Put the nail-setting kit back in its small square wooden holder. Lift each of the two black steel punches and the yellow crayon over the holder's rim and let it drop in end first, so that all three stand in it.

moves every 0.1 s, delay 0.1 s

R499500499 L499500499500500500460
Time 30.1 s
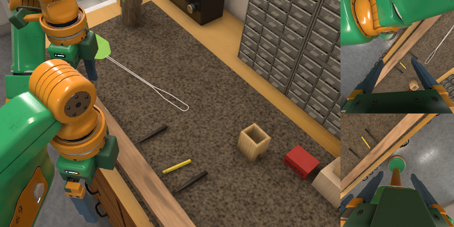C550 R469620314500600500482500402080e434579282 L456619364500600499518501598080e430585399

L502503503500498500460
L508508508501496499460
L517516516501490498477
L525526524502482498500
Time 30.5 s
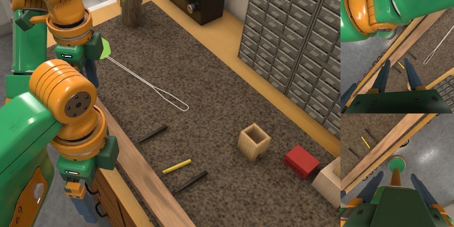C550 R469620314500600500482500402080e434579282 L460623368501600499510501599033e431588402

L527535527502479497500e501515514
R498500499 L526540526503479496500e500516514
L522543522503481496500e504520516
L520546519502482496500e507524516
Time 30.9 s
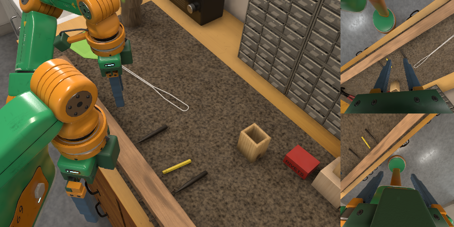C550 R469620314500600500482500402080e434579282 L472640379503600502480498598033e433595409

L518549517502483496500
L516550516502484496500
L513550513501484495500
L511549511501484495500
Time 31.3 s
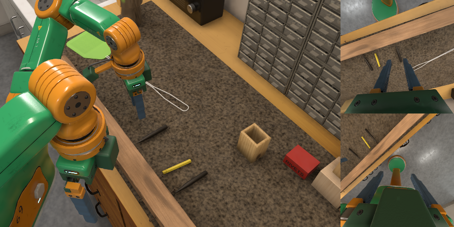C550 R469620314500600500482500402080e434579282 L480662386507600505456499590033e436608415

L509543508501487496500
L506533505501490497500
L503522503501493497500
L501514501
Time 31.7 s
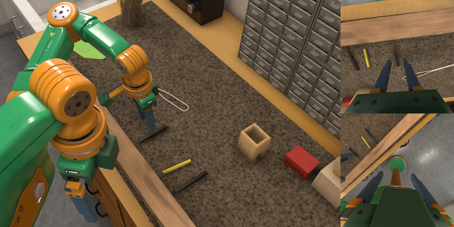C550 R469620314500600500482500402080e434579282 L483677389509599507443500582033e438616417

L500508500
L500504500500499500500
L500502500500499500500
hold
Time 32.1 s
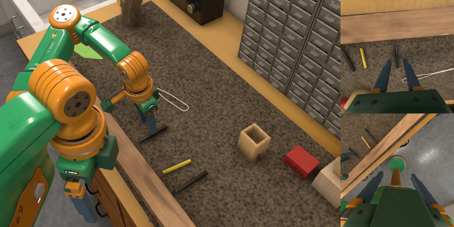C550 R469620314500600500482500402080e434579282 L483679389509599507441500581033e438617417

hold
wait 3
L498499498
hold
hold
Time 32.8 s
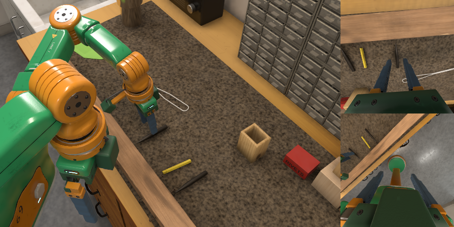C550 R469620314500600500482500402080e434579282 L483679389510599507442500581033e438617417

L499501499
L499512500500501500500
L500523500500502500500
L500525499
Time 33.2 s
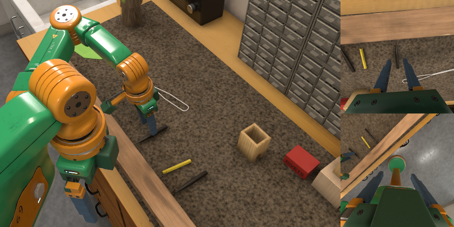C550 R469620314500600500482500402080e434579282 L483683389510599507442500582033e439619417

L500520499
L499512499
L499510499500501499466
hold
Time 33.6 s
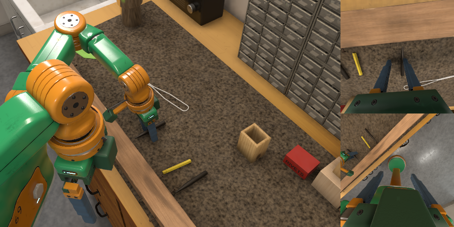C550 R468620313501600500482500402080e434579282 L483688389511599508443499582033e439621418

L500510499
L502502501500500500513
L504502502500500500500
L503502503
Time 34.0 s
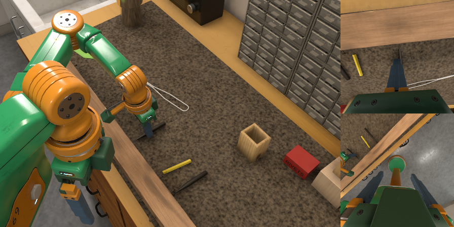C550 R468620313501600500482500402080e434579282 L483688389511599509444499583017e439621417

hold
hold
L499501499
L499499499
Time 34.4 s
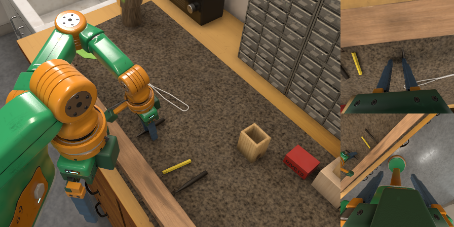C550 R469620314500600500482500402080e434579282 L484688390511599509444499583026e439621418

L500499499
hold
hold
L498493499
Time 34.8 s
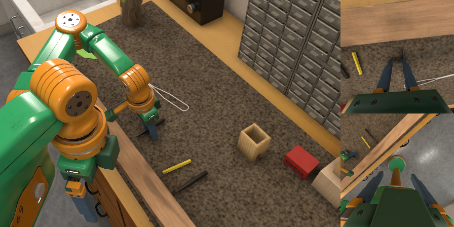C550 R469620314500600499482500402080e434579282 L484688390511599508444499583026e439621418

L498487500500500500508
L497488504500498500500
L495493509499496500500
L495500511499496500500
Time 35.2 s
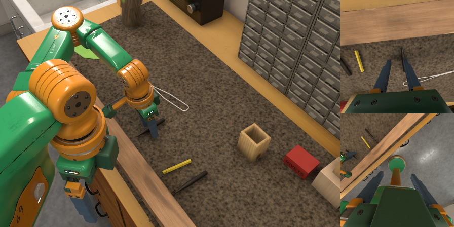C550 R469620314500600500482500402080e434579282 L484684391511599508442500582034e437615417

L495507510499497501500
L496513506
L498515502
L499512499
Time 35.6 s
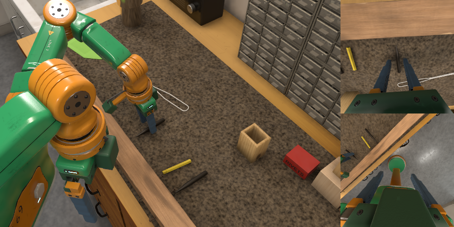C550 R469620314500600500482500402080e434579282 L482688395510599507439500579034e436614417

L498507499
L498503499
hold
hold
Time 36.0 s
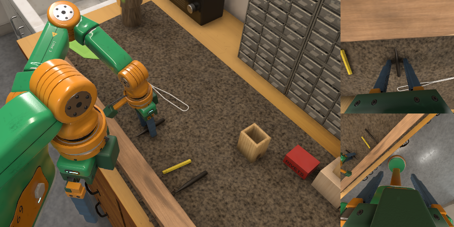C550 R469620314500600500482500402080e434579282 L482691395510599507439500579034e436614417

L499500499500500500466
hold
hold
hold
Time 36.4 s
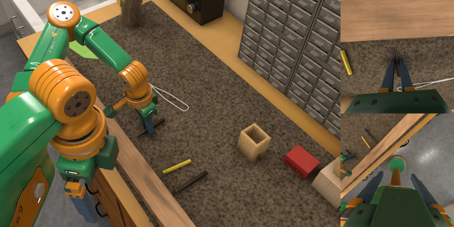C550 R469620314500600500482500402080e434579282 L482691395510599507439500579011e436615417

hold
hold
L502492501500499499500
L506482502499497498500
L510471502493490494500
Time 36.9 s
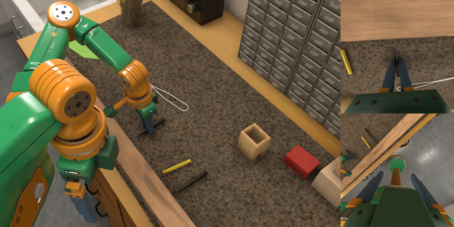C550 R469620314500600500482500402080e434579282 L483688395510599507438501579011e436613417

L513465501487483489500
L516465499483478486500
L518469496480476486500
L520472495478477488500
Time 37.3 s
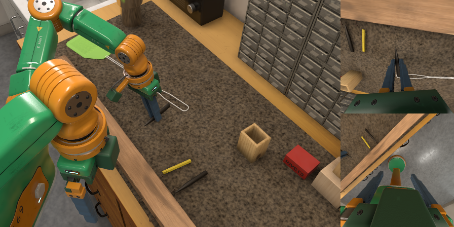C550 R469620314500600500482500402080e434579282 L490674395526596491422526558011e425606415

L523474494477477489500
L526476492476478490500
L528477490475479491500
L531479489474480492500
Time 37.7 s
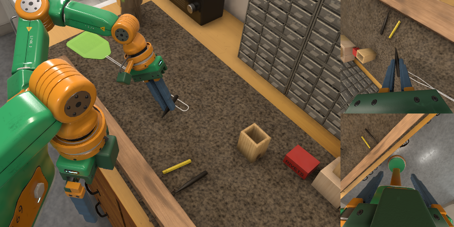C550 R469620314500600500482500402080e434579282 L500663392545584470415551516011e423609416

L533482489473481493500
L536484489472482495500
L538486489471483495500
L539489488470485496500
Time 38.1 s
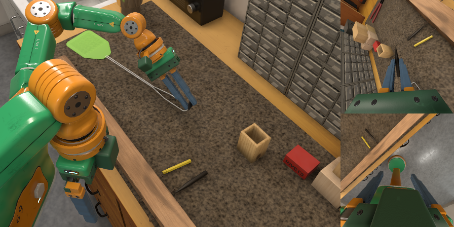C550 R469620314500600500482500402080e434579282 L515656388560565453420553471011e429616418

L541491488469487497500
L541493488469488498500
L541496489469489498500
L539498489469491499500
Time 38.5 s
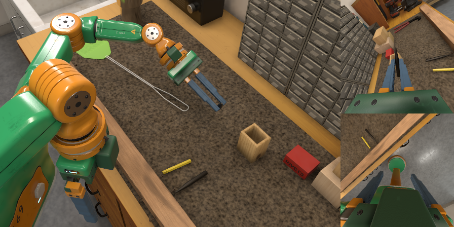C550 R469620314501600500482500402080e434579282 L533652383571538441430532436011e441628418

L536499490471494500500
L529500492478496500500
L523501493486497500500
L515502495493498500500
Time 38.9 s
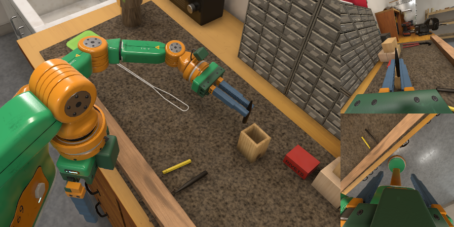C550 R469620314500600500482500402080e433579282 L548652380575515436435504424011e453639411

L509501496497499500500
L504501497
hold
L499500498
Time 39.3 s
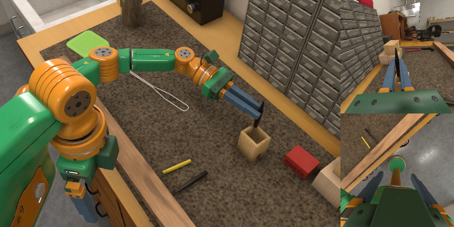C550 R469620314500600500482500402080e433579282 L552652379576512436435500424011e456640409

hold
hold
hold
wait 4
L497506499
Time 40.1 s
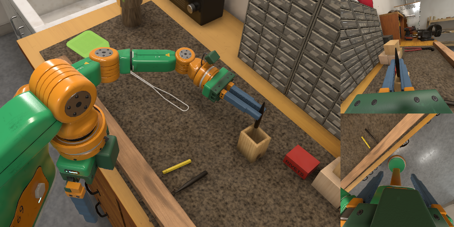C550 R469620314500600500482500402080e433579282 L552653379576512436435500424011e456640409

L497513499
L498519499
L498521499
L498521498500501500500
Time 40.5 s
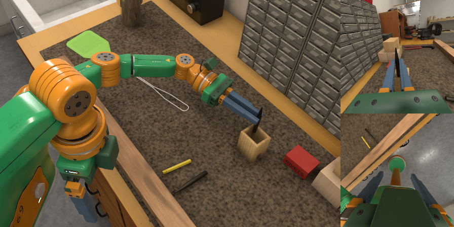C550 R469620314500600500482500402080e433579282 L552660379576512436435500424011e457644407

L498518498
L498512499
L498506499501500500515
hold
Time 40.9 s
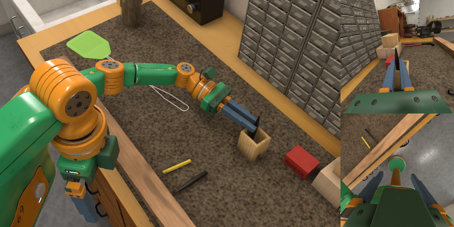C550 R469620314500600500482500402080e433579282 L552666379575511435435500424023e459647404

hold
hold
hold
hold
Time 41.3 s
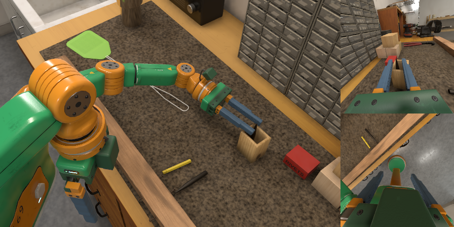C550 R469620314500600500482500402080e434579282 L552666379575512435435500424026e459647404

hold
L497495500
L495489501500499501500
L491481501499499504500
L487477500499499507508
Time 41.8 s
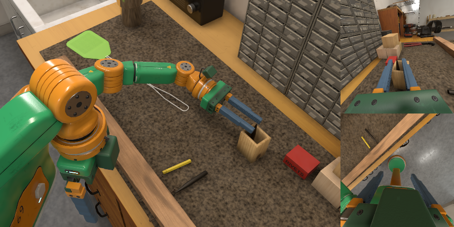C550 R469620314500600500482500402080e434579282 L551663379576513436435499424026e456644408

L487481499499499512500
L488487497499499516500
L490491497499498518500
L491493497499497518500
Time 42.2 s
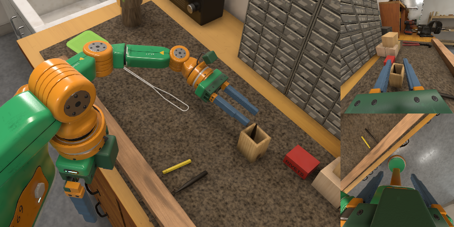C550 R469620314500600500482500402080e434579282 L547656379573527437438486423034e452635412

L490494496499496518500
L489495495499495519500
L488496494499495520500
L488498492500494520500
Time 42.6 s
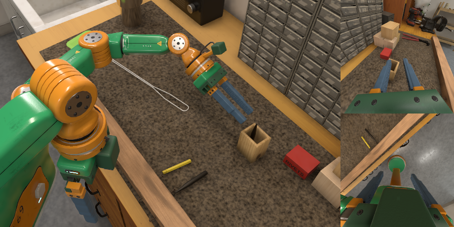C550 R469620314500600499482500402080e434579282 L543654378566547441449470419034e452630413

L487499491500492521500
L485501489501491523500
L482503487502489525500
L481506485503487527500
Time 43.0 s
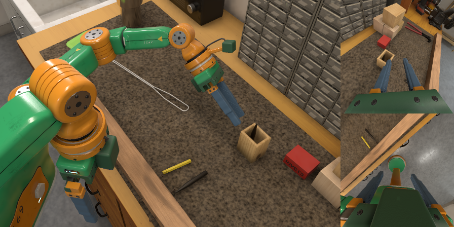C550 R469620314500600499482499402080e434579282 L537655374553567449471458414034e456627410

L479509484504485528500e520487484
L478512482505483528500
L477515481507482528500
L477519480508481527500
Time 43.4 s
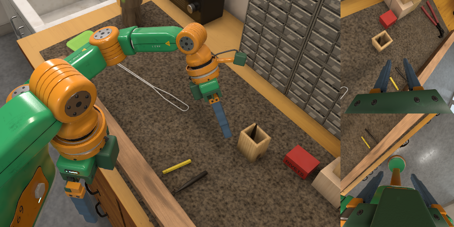C550 R469620314500600499482499402080e434579282 L528659367531588465509461409034e465622402

L479521481509481526500
L480521483510481524500
L482521485511483520500
L484521487510486516500
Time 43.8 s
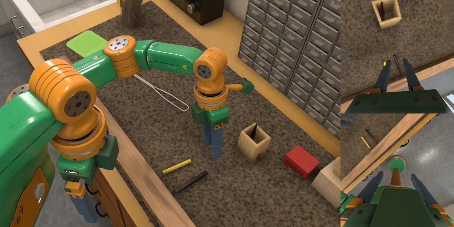C550 R469620314500600499482499402080e433579282 L520669360502599484545485412034e474621389

L488519491507490510500
L491516494504495505500
L494510496501498502500
L496505498
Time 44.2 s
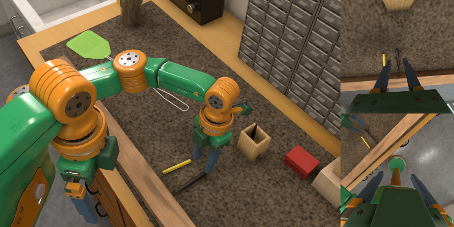C550 R469620314500600499482500402080e433579282 L516676357490599493557500418034e476623384

L498501499500500500500
hold
hold
hold
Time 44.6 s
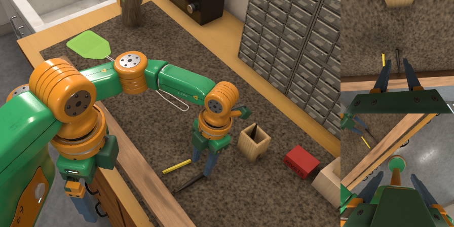C550 R469620314500600500482500402080e433579282 L516677357490599493557500418034e476624384

L496514498
L495528497
L496530497
L497523497
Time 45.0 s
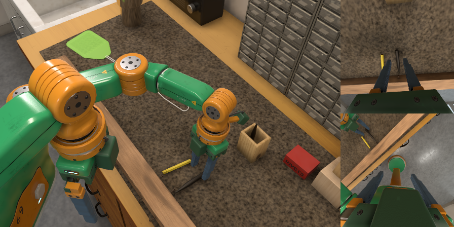C550 R469620314500600500482500402080e434579282 L515685356490599493557500418034e476628385

L497514498
L498507499
hold
hold
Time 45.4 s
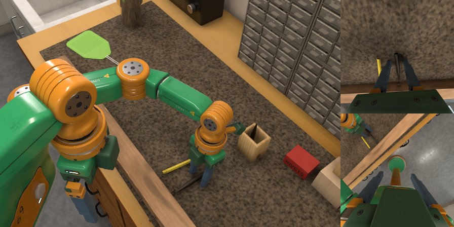C550 R469620314500600500482500402080e433579282 L514690355490599493557500418034e476630386

L499501499
L499501499500500500466
hold
hold
hold
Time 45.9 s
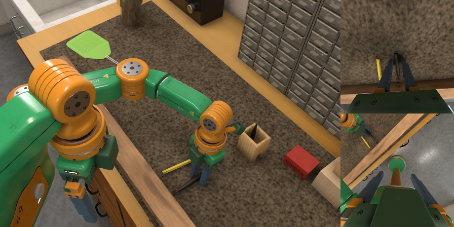C550 R469620314500600500482500402080e434579282 L515690355490599493557500418011e476630385

hold
hold
hold
hold
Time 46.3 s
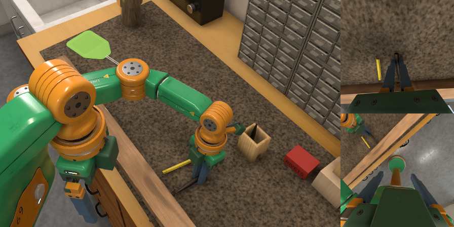C550 R469620314500600500482500402080e434579282 L515690355490599493557500418011e476630386

L500494502
L504484505501500499500
L509466507506499495500
L513452507513498490500
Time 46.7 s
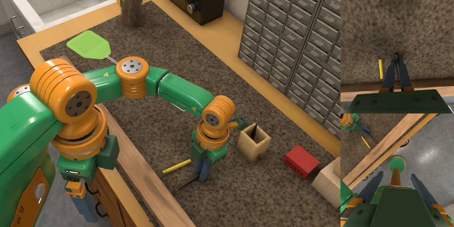C550 R469620314500600499482499402080e434579282 L517683358493600496558501419011e476626385

L514445507520497484500
L514445507524496479500
L516448507525496477500
L518453508525496477500e498472480
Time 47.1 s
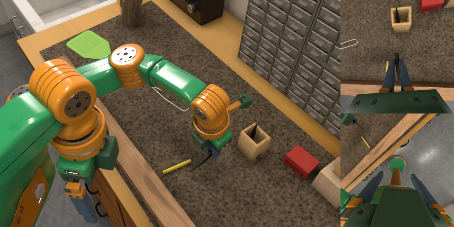C550 R469620314500600500482500402080e433579282 L524661361521594527563508423011e476614380

L520459509526497476500e497474478
L522464510525497475500e497480478
L524470511524497475500e500490479
L526477511524498475500e503500480
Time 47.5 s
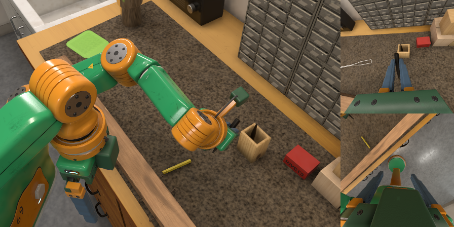C550 R469620314500600499482499402080e434579282 L534645365548566559571510431011e475605371

L527485512524499475500
L527490512523500476500
L524495511520500478500
L520499509516501482500
